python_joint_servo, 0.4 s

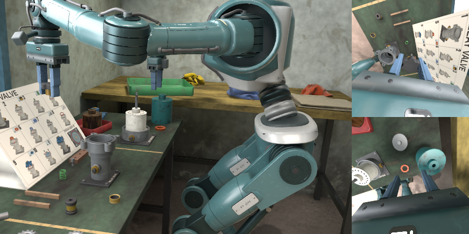R joints 82 70 -85 122 -94 89 -121, 372 -292 811, 0 0 -100, -13 -99 0, 56. L joints 85 47 -73 83 85 -102 100, 527 287 882, 0 0 -100, 90 -44 0, 37. Torso joints 266. Base. Camera 77 1071 1057, 14 -95 -26, -99 -16 5
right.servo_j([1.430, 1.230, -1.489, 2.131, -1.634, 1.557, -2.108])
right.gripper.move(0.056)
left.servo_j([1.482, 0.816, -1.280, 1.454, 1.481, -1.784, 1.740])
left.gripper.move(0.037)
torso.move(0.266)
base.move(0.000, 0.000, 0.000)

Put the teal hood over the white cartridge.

right.servo_j([1.376, 1.416, -1.491, 2.091, -1.650, 1.493, -2.330])
left.gripper.move(0.032)
